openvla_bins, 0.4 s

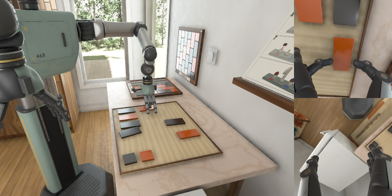R -267 69 385, 0 90 44, 51 -38 77, 126, tips 0 -75 145, 23 74 147, 0 74 147, -23 74 147. L 4 47 1024, 1 90 43, -25 -42 87, 47, tips 0 33 129, 23 -103 129, 0 -32 130, -23 -99 133. Base. Camera 520, 0 -90 -44

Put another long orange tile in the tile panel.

128 128 128 128 128 128 255 128 128 128 128 128 128 128 128 128 128 128 128 127 138 133 130 128 128 105 128 129 129 128 128 128 128 125 131 128 128 128 128 128 128
